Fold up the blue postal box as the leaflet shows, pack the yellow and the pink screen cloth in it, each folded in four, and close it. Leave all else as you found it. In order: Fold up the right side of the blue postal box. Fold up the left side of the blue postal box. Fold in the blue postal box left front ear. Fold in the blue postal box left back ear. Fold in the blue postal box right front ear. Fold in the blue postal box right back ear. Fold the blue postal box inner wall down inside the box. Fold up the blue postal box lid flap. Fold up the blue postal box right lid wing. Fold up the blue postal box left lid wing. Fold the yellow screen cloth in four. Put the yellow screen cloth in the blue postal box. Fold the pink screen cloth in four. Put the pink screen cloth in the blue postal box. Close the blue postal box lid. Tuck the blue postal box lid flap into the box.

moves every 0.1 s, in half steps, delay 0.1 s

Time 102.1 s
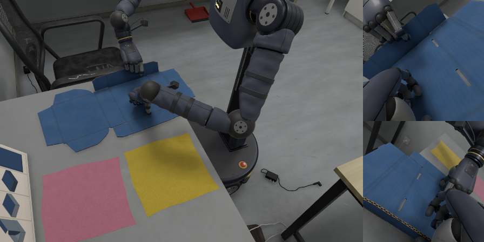C550 R467700479503600495549494413022t517521606i517573607m506543574r490540566l478539560e474638575 L476710438498600501546502411022t517479606i517427608m506456574r490460566l478461560e558670387

R521498496493494495500t501500500
R522496489495494496500
R521496485495494496500
R520498482493496495500t500501500
R518502482495498496500 Lt500500502
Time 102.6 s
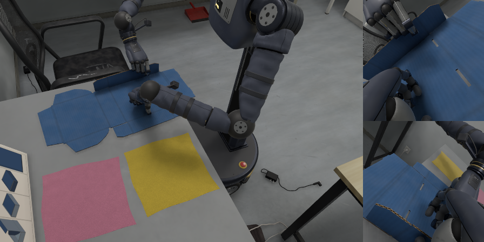C550 R473698477507599489553487416023t517520606i517573607m506543574r490540566l478539560e475640575 L476710438498600501546502411022t517479606i517427608m506456574r490460566l478461560e558670387

R516504481497498497500
R515508478497500497500
R513510477497500497500 Li499493503
R512514477t501502499 Lt500500501
R509516478
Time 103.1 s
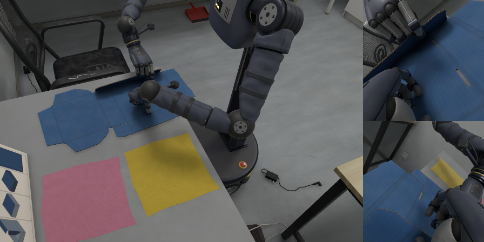C550 R478700472510598486553483417023t517520607i517573607m506543574r490540566l478539560e475643572 L476710438499600501546502411022t517478607i516427608m506456574r490460566l478461560e558670387

R508516481
R507516483
R509518484t499503500
R509518484t499504500
hold
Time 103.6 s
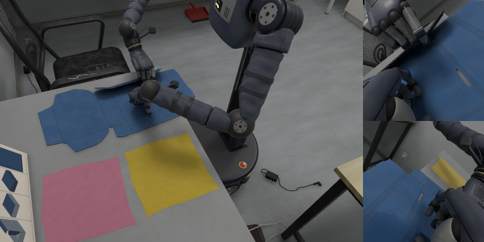C550 R479702469509599486553483417023t519520606i517573607m506543574r490540566l478539560e474644570 L476710438499600501546501411022t517479606i517427607m506456574r490460566l478461560e558670387

Rt498504500
Rt498505500
Rt498505501
hold
Rt498506501 Li499493504
hold
Rt498507500 Lt500499501
hold
Rt498508500
hold
Rt497509500
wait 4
Lt500498501
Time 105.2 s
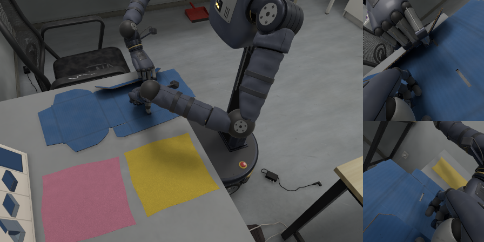C550 R479702469509599486553484417024t517519606i517573607m506543574r490540566l478539560e474644570 L476710438499600501546501411022t516479606i517427607m506456574r490460566l478461560e558670387

hold
Lt501498501
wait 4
R502512490
R500508494 Li498493505
R497502497
R495496502498500499500
R489492511t499507500 Lt501498500
R484490517500502500500
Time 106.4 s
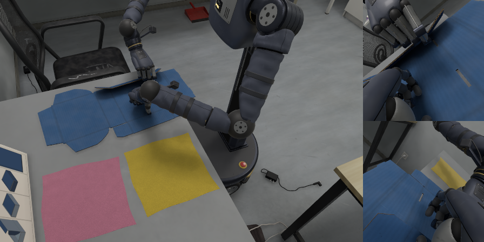C550 R479700471509599485553483417018t515525606i517573607m506543574r490540566l478539560e475643572 L476710438498600501546502411022t517479607i516427608m506456574r490460566l478461560e558670387

R482490518502502501500t501502500
R482494518504502502500t501499500
R478500517507504503500t501497500 L502522501
R476502516509506504500t501497500e494482504
R474502511509504504500t500497500 L503522499
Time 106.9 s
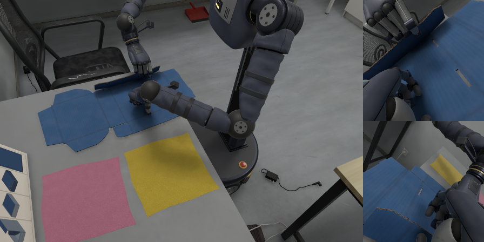C550 R474698476506599490550488414019t517524606i517573607m506543574r490540566l478539560e475640575 L476710438498600502546502411021t517478606i517428608m506456574r490460566l478461560e558670387

R473502508509504506500t500497501 Li499492504
R474502505507504505500
R472502504506502502500
R471502501506502502500
R470502501506504502500t500500499 Lt500500501
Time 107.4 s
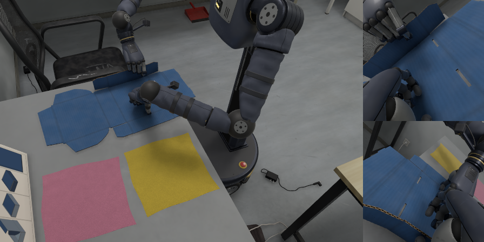C550 R467699478502600496548495412021t517522607i517573607m506543574r490540566l478539560e473638573 L476710438498600502546502411021t517478606i517427608m506456574r490460566l478461560e558670387

R472502500506502502500 Li498493504
R476502497506502502500
R480502496 Lt500501501
R486502498502502501500
R492502499
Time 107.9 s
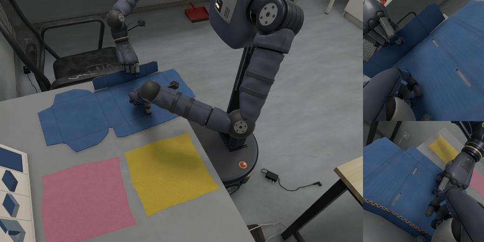C550 R461699478501600500546500411021t517522606i517573607m506543574r490540566l478539560e471637571 L476710438498600501546502411021t517478606i517427608m506456574r490460566l478461560e558670387

hold
hold
Rt500504500i500496500 L503514497499498497500
Rt500505500 L506504496501498498500t500501501
Ri500495500 L511488494503496499500t500502500
Ri500495500 L514474493504496502500t500501500i499494502
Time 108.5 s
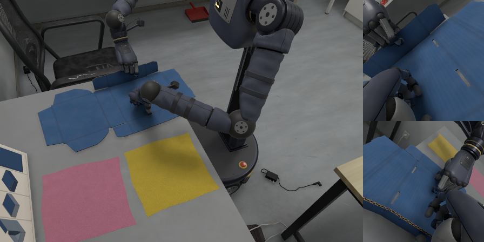C550 R461699477501600500546500411015t517526606i517569607m506543574r490540566l478539560e471637571 L477709437499600503548503412025t517479607i515422611m506456574r490460566l478461560e560669386

Ri500495500 L519472490507494505500i500501498
Rt501502500i501495500 L524480488510494506500t500499500i501506497
Rt501503500i501495500 L527490487512494507500i501506497
Rt500504500i500495500 L531494487511494509500
Rt500504500i500495500 L535496488513494510500
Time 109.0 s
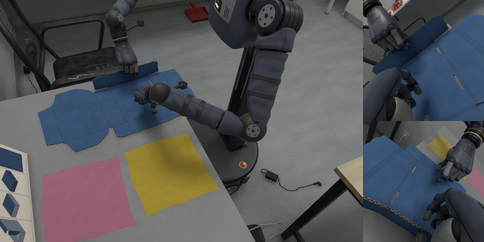C550 R461699477501600500546500411009t518529606i518561608m506543574r490540566l478539560e471637571 L483704435493599511551513415022t517479607i516426608m506456574r490460566l478461560e571669382

Rt500504500i500495500 L538496487513494510500i500501500
Rt500503500i501495500 L542498487513494510500
Rt500503500i501495500 L545498486514494508500
Rt500504500i501495500 L548500487512494507500
Rt500504500 L551500486511494509500
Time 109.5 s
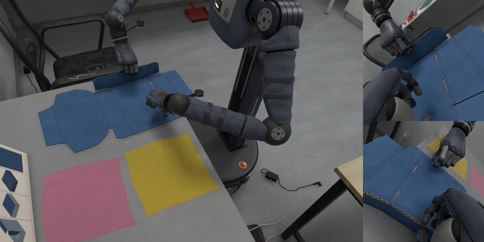C550 R461699477501600500546500411000t517534607i519554608m506543574r490540566l478539560e471637571 L494703432483596522555528421021t517478607i517428608m506456574r490460566l478461560e590665378

Rt500504500 L555500486513494510500
Rt500501498i500498498r500500499 L559500487514494508500
Rt501505496i501493496m500500497r500500497l501500498 L562502486514492508500
Rt501510494i502489493 L564502487513494510500e580470511
Rt501511494i502489493m500500497r500500497l501500497 L563502489511496509500e574474519
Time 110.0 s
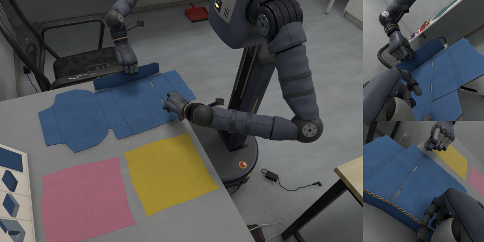C550 R461699477501600500546500411000t518536606i519551607m506543573r490540564l479539558e471637571 L509702428473591533556542429021t517478607i517428608m506456574r490460566l478461560e612657378

Rt501512494i502489493m500500497r500500497 L556502490510496506500e563476521
Rm500500497r500500497l501500498 L542502491507496505500
Ri502488492m500500497r500500497l500500498 L526502493504496502500
Rm500500497r500500497l500500498 L512502496502498501500
R500500500
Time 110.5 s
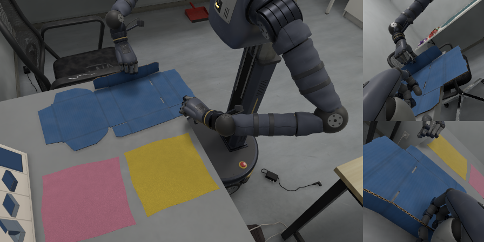C550 R461699477501600500546499411000t518537606i520551608m507544568r490540560l479539555e471637571 L521702426467587538557550434021t517478607i517428608m506456574r490460566l478461560e623652382

Rm500500497r500501498l500501498
hold
L502500501
Rm500501498r499501498l500501499
hold
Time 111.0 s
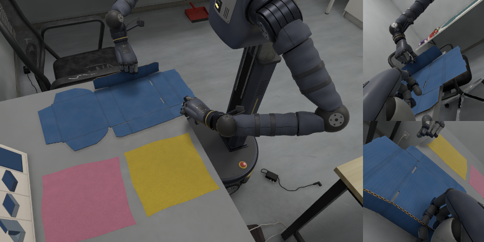C550 R461699477501600500546499411000t518537606i520551608m507544564r490541558l479540552e471637571 L521702426467587538557550434021t517478607i517428608m506456574r490460566l478461560e624652382

R502498501
Rr500502499l500501499
hold
hold
R504500502
R507500505
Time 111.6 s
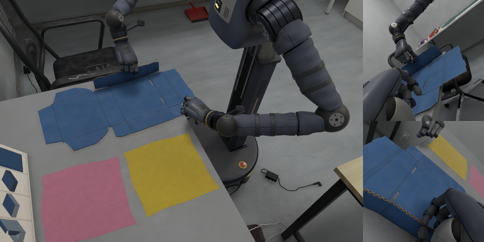C550 R461699477501600500546500411000t518537606i520551608m507545563r490543556l478542551e471637571 L521702426467587538557550434021t517478607i517428608m506456574r490460566l478461560e624652382

R514500508500498500500
R518500509
R521500511
R523500513
R524500514500498500500
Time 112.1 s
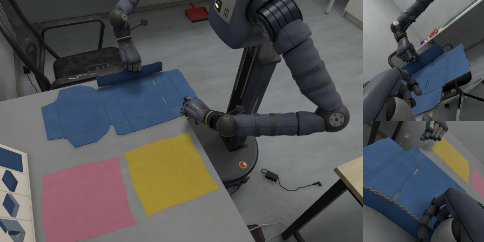C550 R466699480500600500547499412000t518537606i520551608m507545563r490543556l478542551e473637575 L521702426467587538557550434021t517478607i517428608m506456574r490460566l478461560e623652382

R525500512
R525500512500498500500
R524500514
R524500514502498501500e503490514
R525500512
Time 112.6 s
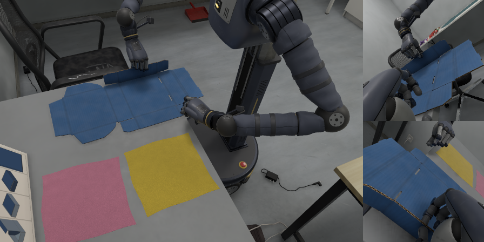C550 R473699484500600500548500412000t518537606i520551608m507545563r490543556l478542551e475636579 L521702426467587538557550434021t517478607i517428608m506456574r490460566l478461560e624652382

R521498511500498500500
R520500510
R514500508
R509500506
R504500502
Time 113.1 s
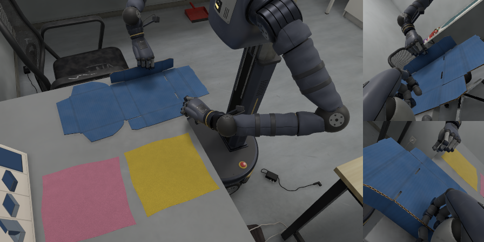C550 R477699486500600500549500413000t518537606i520551608m507545563r490543556l478542551e477635582 L521702426467587538557550434021t517478607i517428608m506456574r490460566l478461560e624652382

R502500501
hold
R500500500
Rt501509496i502491493
Rt500503499i500497498 L499500502
Rt500499500i500501500 L499502502502500501500
Rt500498500i500502500 L498504504
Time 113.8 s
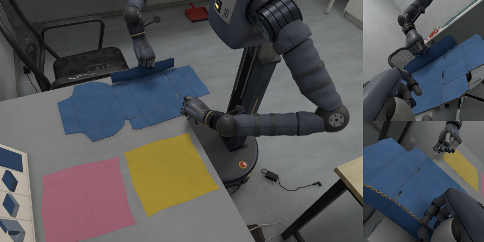C550 R478699486500600500549500413000t518536606i519551608m507545563r490543556l478542551e477635582 L521703426467586538556551435021t517478607i517428608m506456574r490460566l478461560e623653383

Rt500496500i500503500 L498506504
Rt500495501i500504500 L498508506502500501500
Rt499489501i498514500m500499505r500498504l501498503 L498510506
Rt498486501i497518500m500498507l500499503 L500510506501502503500
Rt499490500m500499507r500498507l500498505 L499508508
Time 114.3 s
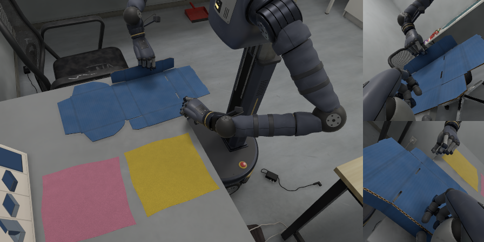C550 R478699486500600500549500413016t517524607i517566608m507543568r490541559l478541553e477635582 L521705428466585540555552435021t517478607i517428608m506456574r490460566l478461560e623655385

R498498506t500497499m500500506r500500504l500499503 L497508507502500501500
R496494509r500500502 L498510506
R497484507r500500502l501500502 L498510506502500501500
R497476501t500501500r500499503 L497508507501500503500
R497472497m500500501r500500502 L497508507501500503500
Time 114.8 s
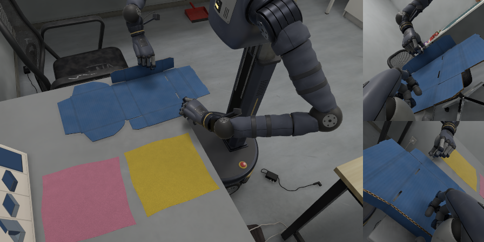C550 R477695488500600500549500413022t517521606i516572608m507543573r490540564l479540558e477633583 L520707430465584541555554436021t517478607i517428608m506456574r490460566l478461560e622658387

R499472493r500500502l500500502 L498508506502500501500
R500482485500504500500 L498508506
R503492476500506500500 L497510507
R506496464500506500500 L497510507
R509498456500508500500 L498510506
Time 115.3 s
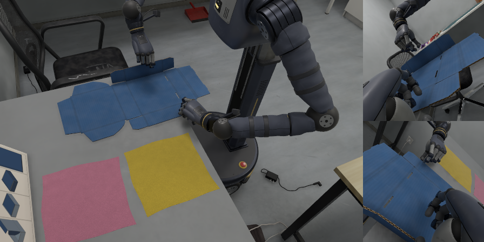C550 R477691482500600500546500411021t517521607i517572608m507543574r490540566l478540559e474634580 L519710432465584542555554436021t517478607i517428608m506456574r490460566l478461560e621660389

R508500458500508500500 L498510506
R507500462500508500500 L497510507
R505506465500508500500 L497508507
R502512468500508500500 L495504507
R500520472500506500500 L495502507
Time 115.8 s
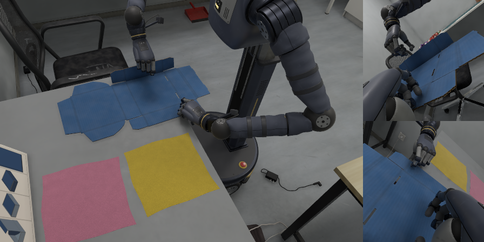C550 R479692472500600501539500408021t517521607i516572608m507543574r490540566l478540559e471638571 L518712433465584542555554436021t517478607i517428608m506456574r490460566l478461560e620662390

R502528473498506499500 L496500509
R502534475497508501500e499514480 L496500509
R499536480499508502500 L496500509
R498534484500506500500 L496500509
R500534489500506500500 L495500511
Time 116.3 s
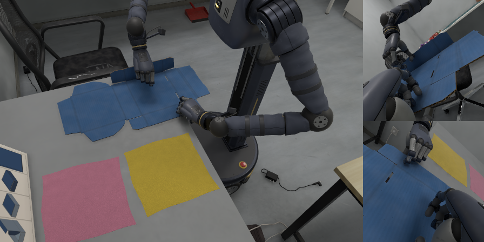C550 R479701465501600500533500406021t517521607i516572608m507543574r490540566l478540559e471642566 L517712436465584542555554436021t517478607i517428608m506456574r490460566l478461560e619663391

R499530493 L495498511
R500528496500504500500 L496498509
R501522498 L496500505
R500514500 L497500503
L499500502
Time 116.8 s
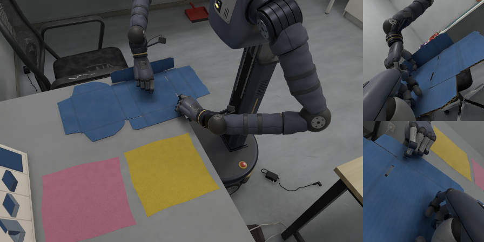C550 R479708464501600500530500405021t517521607i516572608m507543574r490540566l478540559e473645564 L516712438465584542555554436021t517478607i517428608m506456574r490460566l478461560e618664391

R500502500
hold
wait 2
R500506500
R500510500
R500514500
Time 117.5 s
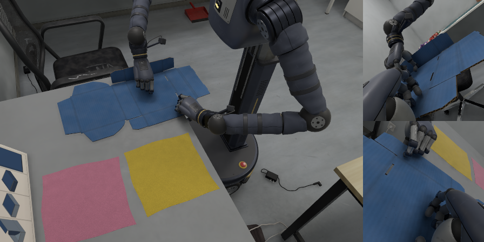C550 R479709464501600500530500405021t517521607i516572608m507543574r490540566l478540559e473646564 L516712438465584542555554436021t517478607i517428608m506456574r490460566l478461560e618664391

R500514500
R501516503i500501500
R501518503
Ri500501501
hold
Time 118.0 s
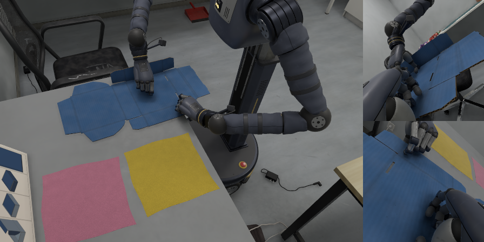C550 R479710464500600500530500405021t517522605i517572606m507543574r490540566l478540559e473647564 L516712438465584542554554436021t517478607i517428608m506456574r490460566l478461560e618664391

Ri500501502
hold
R501518503t500500502
Ri499502503
R501516503
hold
Rt500500502
Ri499503503
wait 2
L498498499
Ri499504503 L498494499
L498490499
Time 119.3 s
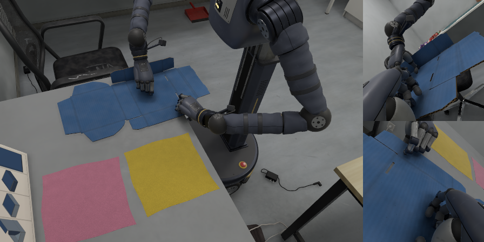C550 R479710464500600499530499405021t517521606i517571607m507543574r490540566l478540559e473647564 L516711438465584542555554436021t517478607i517428608m506456574r490460566l478461560e618663391

L498484499
Ri499505503 L498480499500502500500
L498480499498504499500
L496480500497504497500t500500499
L494480500495504496500e486486471
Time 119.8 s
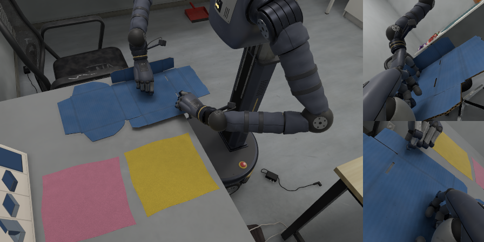C550 R479710464500600499530499405021t517521606i517572607m507543574r490540566l478540559e473647564 L516707438467585541554553434023t517480608i517428608m506456574r490460566l478461560e618661388

L493480501495506496500
Ri499505504 L494482504495506496500t499498498
L493484506497506497500t499497498
Ri499506503 L493482508497508497500t499497498
Ri499506503 L491484507495508496500t499497498
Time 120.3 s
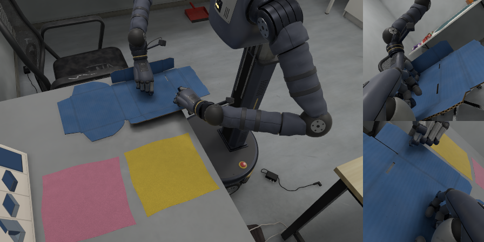C550 R479710464500600499530499405021t517522607i517572608m507543574r490540566l478540559e473647564 L515703440472587540551549429023t517480607i517428608m506456574r490460566l478461560e613660382

L489486506495506496500
L488486508494506498500t498496497
Ri499506503 L489486511494506498500
L489488511493504495500
Rt499499501 L489490511493504495500
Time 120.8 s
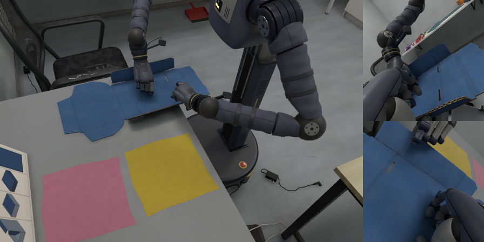C550 R479710464500600499530499405021t517522607i517572607m507543574r490540566l478540559e473647564 L513699442477590536549543424021t517478606i517428608m506456574r490460566l478461560e608661380

L489490511495506496500
L489492511495506496500
Rt499498501i498507503 L491494511495506496500t499498499
L491494511494506498500
L490496513494506498500t499498500
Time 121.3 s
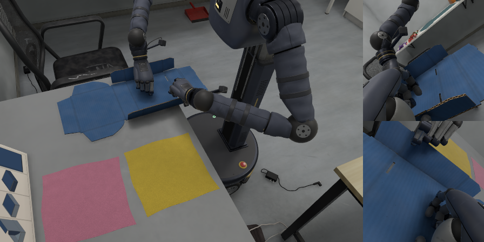C550 R479710464500600499530499405021t517522606i517572607m507543574r490540566l478540559e473647564 L511698445481593533546538419021t517478606i517428608m506456574r490460566l478461560e602663379

L490496513495506496500
L490498513495506496500t499499500
L490498513494506498500
L490500513494506498500
Ri498508504 L490500515495506496500
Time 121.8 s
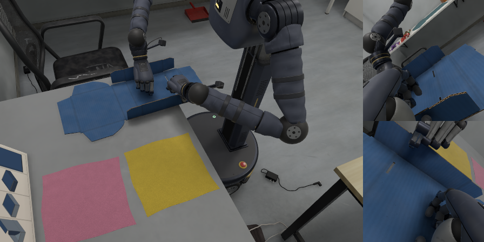C550 R479710464500600499530499405021t517522606i517572607m507543574r490540566l478540559e473647564 L510697448485595529542533415021t516478606i517428608m506456574r490460566l478461560e595665380

L490500515495506496500
L489500517494506498500
L490504520494506498500
L490504520493506497500
L490506520493504495500
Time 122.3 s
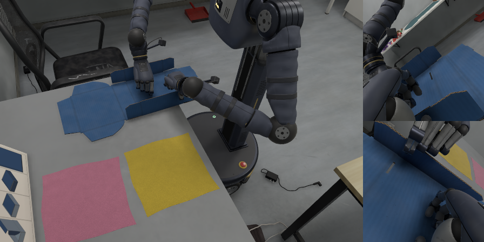C550 R479710464500600499530499405021t517522606i517572607m507543574r490540566l478540559e473647564 L508697452489596524538526411021t516478606i517428608m506456574r490460566l478461560e588669382

L489508521495504496500
Rt499497501 L490510520494502498500
L493510517t500499500
Ri498509504 L493510512496500498500
Rt499498502 L494508509t501499500
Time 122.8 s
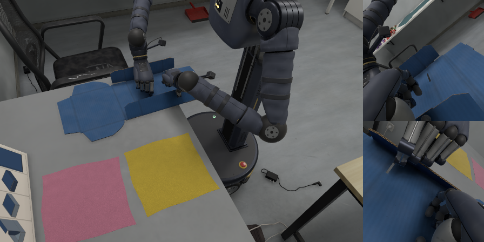C550 R479710464500600499530499405021t516521606i517572607m507543574r490540566l478540559e473647564 L506699457492598520537521410021t516478606i517428608m506456574r490460566l478461560e583672385

hold
Lt501499500
L499504502
Rt500498501
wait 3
L501502498t499509504i499492503
Rt501498501 L502500496t497516513i499484515
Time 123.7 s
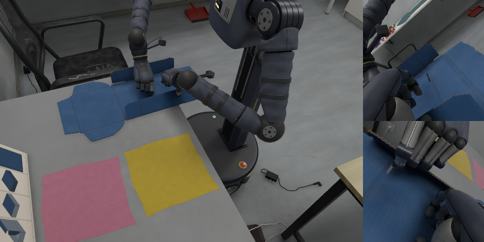C550 R479710464500600499530499405022t516521606i517573607m507543574r490540566l478540559e473647564 L506699457492598519537521410024t516480607i516425609m506456574r490460566l478461560e582672385

L504500491499500497500t496524517i499479517
L505498487497500497500t497529508i500477509
Ri499508505 L505496487t500520501i500485501
L506496485498500499500t501510498
L508498486496500498500t503502500
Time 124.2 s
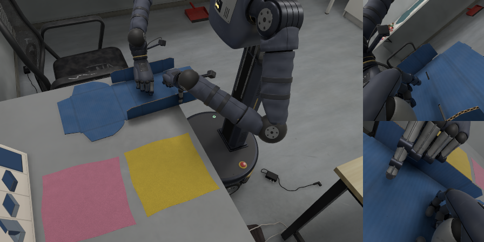C550 R479710464500600499530499405022t516521606i517573608m507543574r490540566l478540559e473647564 L508698453493598517538518409075t513516621i515396624m506456574r490460566l478461560e584670383

L510500487496500498500t505498501
Ri498508504 L513500488496500498500
L517502490494498498500t500497502
L516502492495498496500t498498501
L517502496495498496500
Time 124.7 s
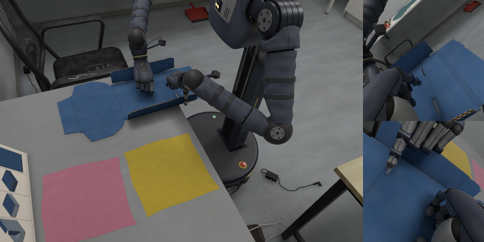C550 R479710464500600499530499405022t516521606i517573608m507543574r490540566l478540559e473647564 L512698451495599513539514409072t516513623i515396624m506456574r490460566l478461560e587668381

L514504502496498498500
L514504508
L513504510498500499500
L515506510
L514506512498498499500
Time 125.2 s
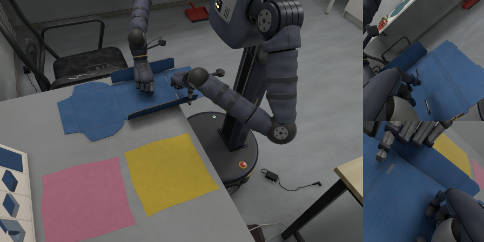C550 R479710464501600499530499405022t516521606i517573608m507543574r490540566l478540559e473647564 L516699453495599510540511409072t515513623i515396624m506456574r490460566l478461560e590668381

Rt501499501 L514506512
L514506512499500497500
L513508510499500497500t500499500
L511510509498498499500
Rt502499501 L512510507
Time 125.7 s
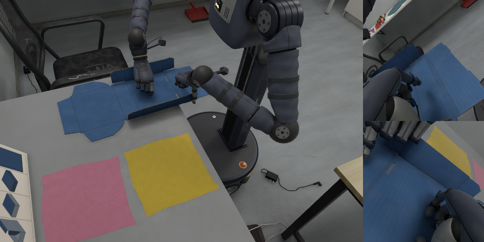C550 R479710464500600499530499405022t516521606i517573608m507543574r490540566l478540559e473647564 L521701456496600508541509409071t515512622i515396624m506456574r490460566l478461560e592669383

L510512506498500499500t500499500
L507514503496500498500t500499500
L504510502t500499500
L502506501t500498500
L500504500t500496501
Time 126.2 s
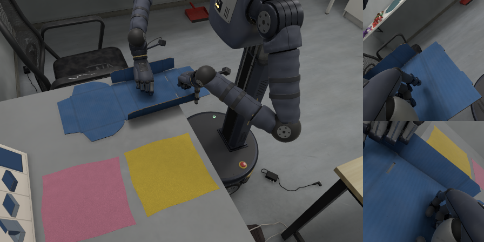C550 R479710464500600499530499405022t517521606i517573608m507543574r490540566l478540559e473647564 L523703457497600507541508409070t515511622i515396624m506456574r490460566l478461560e594669384

hold
Ri498507504
Lt501499500
hold
hold
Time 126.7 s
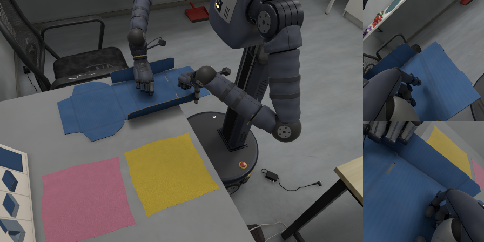C550 R479710464500600499530499405022t517521606i517573608m507543574r490540566l478540559e473647564 L523704457497600507541507409067t516508623i515396624m506456574r490460566l478461560e594669384

hold
L496502498
hold
hold
Rt501499500
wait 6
Lt499500500
hold
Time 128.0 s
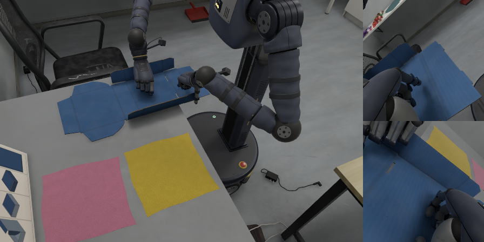C550 R479710464501600499530498405023t517520606i517573607m507543574r490540566l478540559e473647564 L523704457497600507541507409067t516508623i515396624m506456574r490460566l478461560e594669384

hold
hold
hold
hold
hold
hold
Rt500499501
hold
hold
hold
Ri499507504
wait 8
Rt500498500
hold
hold
Rt499500501i499500502
Rt500503500i501496500m500500498r500500498l501500499
Rt500506499i501493498m500500497r500500497l501500497
Rm500500497r500500497
Ri500498500m500500497r500500497l500500497
R502516501t501503501i500502501m500500497r500500497
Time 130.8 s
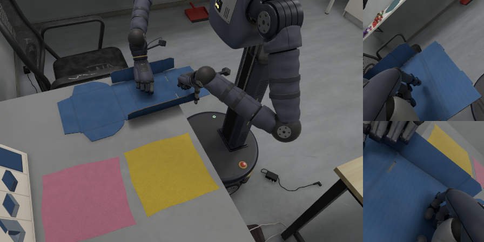C550 R479711464500600500530500405017t516523604i518566605m507543571r490540563l479540556e473647564 L523704457497600507541507409067t515508623i515396624m506456574r490460566l478461560e594669384

Rt501501502i500503502m500500497r500500497l500500498
R502516501i499504502m500500497r500501498l500501498
Rt500498502m500501499l500501499
Ri499505502m500501501r500501501l500500501
Rm500500502r500500502l500499502
Rt500498502m500500503r500500502l500499502
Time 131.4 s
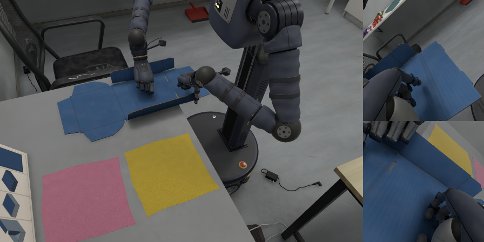C550 R479711464500600500530500405016t516524604i518568605m507544569r490541561l478540555e473647564 L523704457497600507541507409067t515508623i515396624m506456574r490460566l478461560e594669384

Rr500500502l501500502
Rm500500502
R499518502m500500502r500500502
Rl500500501 L498498499
Rt500498502 L498496499502500501500
L498494499506500502500t500501500
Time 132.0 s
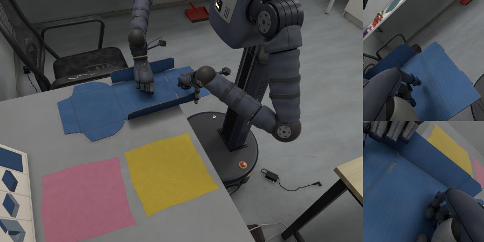C550 R479711464500600500530500405017t516524604i518568605m507544572r490541564l479540558e473647563 L523703457496600507541508409067t515508623i515396624m506456574r490460566l478461560e594669384

Rm500500501 L499490502509500504500t500502500
Rl500499501 L498488506511500505500t500503500
Rr500499501 L497488507513500505500t500503500
L494488510513500505500
L492490514513500505500e508504507
